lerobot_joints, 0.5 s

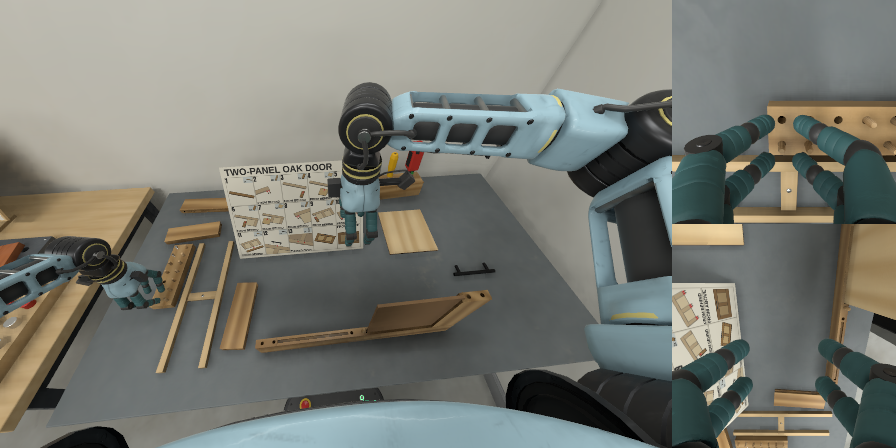R joints 106 34 -95 110 -76 89 76, 409 -75 307, 0 0 -100, -100 0 0, 56, tips 19 -36 131, 19 36 131, -19 36 131, -19 -36 131. L joints 60 79 -87 88 -96 63 10, 415 477 61, 0 0 -100, 100 -1 0, 14, tips 19 15 131, 19 -15 131, -19 -16 131, -19 15 131. Torso joints 773. Base. Camera 129 -6 667, 62 -7 -78, -10 -99 0
{"right_j1.pos": 106.2, "right_j2.pos": 33.7, "right_j3.pos": -95.2, "right_j4.pos": 110.4, "right_j5.pos": -76.4, "right_j6.pos": 89.0, "right_j7.pos": 75.8, "right_grip.pos": 50, "right_thumb_x.pos": 18.6, "right_thumb_y.pos": -35.9, "right_thumb_z.pos": 130.8, "right_index_x.pos": 18.6, "right_index_y.pos": 36.0, "right_index_z.pos": 130.8, "right_middle_x.pos": -18.6, "right_middle_y.pos": 36.0, "right_middle_z.pos": 131.0, "right_ring_x.pos": -18.6, "right_ring_y.pos": -36.5, "right_ring_z.pos": 131.2, "left_j1.pos": 60.0, "left_j2.pos": 78.6, "left_j3.pos": -87.1, "left_j4.pos": 88.3, "left_j5.pos": -95.6, "left_j6.pos": 63.0, "left_j7.pos": 10.3, "left_grip.pos": 13, "left_thumb_x.pos": 18.6, "left_thumb_y.pos": 15.2, "left_thumb_z.pos": 131.2, "left_index_x.pos": 18.6, "left_index_y.pos": -15.4, "left_index_z.pos": 131.3, "left_middle_x.pos": -18.6, "left_middle_y.pos": -15.6, "left_middle_z.pos": 131.0, "left_ring_x.pos": -18.6, "left_ring_y.pos": 15.5, "left_ring_z.pos": 130.9, "t1.pos": 773.1, "forward.pos": 0.0, "left.pos": 0.0, "turn_left.pos": 0.0}

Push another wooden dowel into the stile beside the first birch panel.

{"right_j1.pos": 106.3, "right_j2.pos": 33.7, "right_j3.pos": -95.2, "right_j4.pos": 110.4, "right_j5.pos": -76.4, "right_j6.pos": 89.0, "right_j7.pos": 75.7, "right_grip.pos": 50, "right_thumb_x.pos": 18.6, "right_thumb_y.pos": -36.1, "right_thumb_z.pos": 130.8, "right_index_x.pos": 18.6, "right_index_y.pos": 36.3, "right_index_z.pos": 130.9, "right_middle_x.pos": -18.6, "right_middle_y.pos": 35.9, "right_middle_z.pos": 130.7, "right_ring_x.pos": -18.6, "right_ring_y.pos": -36.2, "right_ring_z.pos": 131.2, "left_j1.pos": 62.4, "left_j2.pos": 77.0, "left_j3.pos": -92.4, "left_j4.pos": 86.6, "left_j5.pos": -95.0, "left_j6.pos": 60.2, "left_j7.pos": 11.0, "left_grip.pos": 12, "left_thumb_x.pos": 18.6, "left_thumb_y.pos": 15.3, "left_thumb_z.pos": 131.1, "left_index_x.pos": 18.6, "left_index_y.pos": -15.4, "left_index_z.pos": 131.2, "left_middle_x.pos": -18.6, "left_middle_y.pos": -15.3, "left_middle_z.pos": 130.9, "left_ring_x.pos": -18.6, "left_ring_y.pos": 15.4, "left_ring_z.pos": 130.9, "t1.pos": 772.7, "forward.pos": -0.1, "left.pos": -0.2, "turn_left.pos": 0.0}
